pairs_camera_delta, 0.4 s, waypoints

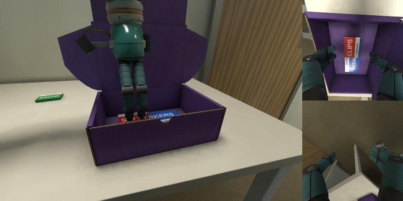R 618 0 164, 0 91 41, -44 37 -82, 84, tips 0 -51 146, 12 50 146, -12 50 146. L -42 2 282, 1 91 42, -26 -40 88, 83, tips 0 51 146, 12 -50 147, -12 -50 147. Base. Head 0 24. Camera 199, 0 -91 -41

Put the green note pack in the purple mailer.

R: position x=+0 y=+0 z=+0 grip=+1 thumb thumb_x=+0 thumb_y=+0 thumb_z=+0 index index_x=+0 index_y=+0 index_z=+0 middle middle_x=+0 middle_y=+0 middle_z=+0 | L: position x=-15 y=-43 z=-34 rotation rx=+0.1 ry=-0.4 rz=-0.3 grip=+1 thumb thumb_x=+0 thumb_y=+0 thumb_z=+0 index index_x=+0 index_y=-1 index_z=+0 middle middle_x=+0 middle_y=-1 middle_z=+0
